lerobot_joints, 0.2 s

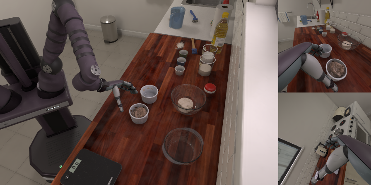R joints 3 -30 23 132 79 12 7, 436 -24 392, 39 92 -5, 90 -40 -18, 114, tips 15 -24 137, 21 109 141, 4 109 141, -13 110 136, -28 111 118. L joints 60 7 46 115 97 -72 -14, 456 504 116, 46 37 -81, 62 -78 0, 114, tips 15 25 137, 21 -110 140, 4 -109 140, -13 -110 136, -28 -111 118. Torso joints 513. Camera 1065 332 837, -64 24 -73, 40 91 -5
{"right_j1.pos": 2.7, "right_j2.pos": -29.8, "right_j3.pos": 22.7, "right_j4.pos": 132.0, "right_j5.pos": 79.5, "right_j6.pos": 11.6, "right_j7.pos": 7.2, "right_grip.pos": 100, "right_thumb_x.pos": 15.1, "right_thumb_y.pos": -24.4, "right_thumb_z.pos": 137.4, "right_index_x.pos": 21.1, "right_index_y.pos": 109.2, "right_index_z.pos": 140.6, "right_middle_x.pos": 3.9, "right_middle_y.pos": 109.5, "right_middle_z.pos": 140.5, "right_ring_x.pos": -12.6, "right_ring_y.pos": 110.0, "right_ring_z.pos": 135.9, "right_little_x.pos": -28.1, "right_little_y.pos": 111.1, "right_little_z.pos": 118.2, "left_j1.pos": 59.7, "left_j2.pos": 7.0, "left_j3.pos": 46.5, "left_j4.pos": 114.6, "left_j5.pos": 97.4, "left_j6.pos": -71.6, "left_j7.pos": -14.0, "left_grip.pos": 100, "left_thumb_x.pos": 15.0, "left_thumb_y.pos": 25.0, "left_thumb_z.pos": 137.1, "left_index_x.pos": 20.7, "left_index_y.pos": -109.5, "left_index_z.pos": 140.4, "left_middle_x.pos": 3.6, "left_middle_y.pos": -109.1, "left_middle_z.pos": 140.4, "left_ring_x.pos": -12.9, "left_ring_y.pos": -109.7, "left_ring_z.pos": 135.6, "left_little_x.pos": -28.2, "left_little_y.pos": -111.4, "left_little_z.pos": 117.8, "t1.pos": 512.7}

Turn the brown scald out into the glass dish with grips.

{"right_j1.pos": 2.5, "right_j2.pos": -29.7, "right_j3.pos": 22.4, "right_j4.pos": 132.1, "right_j5.pos": 79.8, "right_j6.pos": 11.5, "right_j7.pos": 6.7, "right_grip.pos": 100, "right_thumb_x.pos": 15.1, "right_thumb_y.pos": -24.4, "right_thumb_z.pos": 137.4, "right_index_x.pos": 21.1, "right_index_y.pos": 109.2, "right_index_z.pos": 140.6, "right_middle_x.pos": 3.9, "right_middle_y.pos": 109.5, "right_middle_z.pos": 140.5, "right_ring_x.pos": -12.6, "right_ring_y.pos": 110.0, "right_ring_z.pos": 135.9, "right_little_x.pos": -28.1, "right_little_y.pos": 111.1, "right_little_z.pos": 118.2, "left_j1.pos": 59.4, "left_j2.pos": 16.7, "left_j3.pos": 46.8, "left_j4.pos": 111.0, "left_j5.pos": 90.3, "left_j6.pos": -74.7, "left_j7.pos": -10.6, "left_grip.pos": 100, "left_thumb_x.pos": 15.1, "left_thumb_y.pos": 25.0, "left_thumb_z.pos": 136.7, "left_index_x.pos": 20.5, "left_index_y.pos": -110.4, "left_index_z.pos": 140.7, "left_middle_x.pos": 3.6, "left_middle_y.pos": -109.1, "left_middle_z.pos": 140.4, "left_ring_x.pos": -12.8, "left_ring_y.pos": -109.4, "left_ring_z.pos": 136.3, "left_little_x.pos": -28.2, "left_little_y.pos": -111.8, "left_little_z.pos": 118.3, "t1.pos": 513.4}
